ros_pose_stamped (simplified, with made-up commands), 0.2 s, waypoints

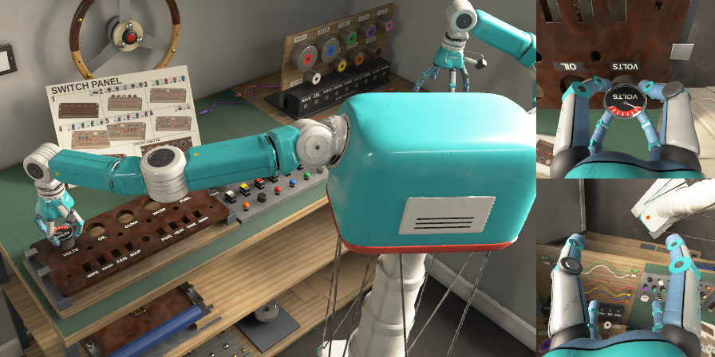R 386 -159 334, 0 0 -100, 0 100 0, 126, tips 0 -73 123, 72 0 123, 0 72 123, -72 0 123. L 69 859 106, 0 0 -100, -99 17 0, 51, tips 0 32 123, 33 0 123, 0 -33 123, -32 0 123. Base. Camera -996 509 1111, 78 -11 -62, -9 -99 6
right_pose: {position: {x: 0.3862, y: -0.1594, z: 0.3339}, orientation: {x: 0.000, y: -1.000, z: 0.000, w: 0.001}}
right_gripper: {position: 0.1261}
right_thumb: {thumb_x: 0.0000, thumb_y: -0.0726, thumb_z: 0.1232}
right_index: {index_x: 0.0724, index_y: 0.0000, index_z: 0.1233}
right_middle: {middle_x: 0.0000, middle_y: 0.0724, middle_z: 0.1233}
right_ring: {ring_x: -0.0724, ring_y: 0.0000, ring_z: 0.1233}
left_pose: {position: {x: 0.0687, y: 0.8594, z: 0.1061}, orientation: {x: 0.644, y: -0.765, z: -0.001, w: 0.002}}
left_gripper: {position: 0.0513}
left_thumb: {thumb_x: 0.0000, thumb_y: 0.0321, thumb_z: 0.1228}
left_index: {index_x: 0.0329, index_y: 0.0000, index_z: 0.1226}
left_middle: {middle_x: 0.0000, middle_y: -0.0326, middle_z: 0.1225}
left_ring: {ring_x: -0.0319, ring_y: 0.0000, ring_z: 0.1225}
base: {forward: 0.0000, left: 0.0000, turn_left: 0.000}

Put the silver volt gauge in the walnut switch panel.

right_pose: {position: {x: 0.3866, y: -0.1598, z: 0.3341}, orientation: {x: 0.000, y: -1.000, z: 0.000, w: 0.001}}
left_pose: {position: {x: 0.0688, y: 0.8593, z: 0.1069}, orientation: {x: 0.645, y: -0.764, z: -0.001, w: 0.002}}
left_gripper: {position: 0.0364}
left_thumb: {thumb_x: 0.0000, thumb_y: 0.0139, thumb_z: 0.1166}
left_index: {index_x: 0.0070, index_y: -0.0030, index_z: 0.1117}
left_middle: {middle_x: -0.0020, middle_y: -0.0067, middle_z: 0.1116}
left_ring: {ring_x: -0.0069, ring_y: -0.0020, ring_z: 0.1125}
base: {forward: -0.0010, left: -0.0001, turn_left: 0.001}
